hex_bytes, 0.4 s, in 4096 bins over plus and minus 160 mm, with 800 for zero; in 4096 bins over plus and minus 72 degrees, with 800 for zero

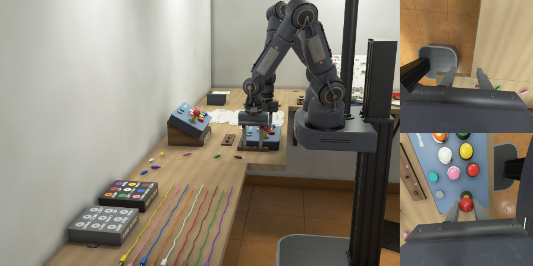R 284 541 1963, 0 100 0, 96 0 -27, 33. L 196 524 1671, 0 100 0, -98 0 19, 50. Base. Camera 640, 0 28 96, 100 2 0

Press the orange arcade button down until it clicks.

8058077FC7FE7FED16FFF8008008008017FC8008AA800800800
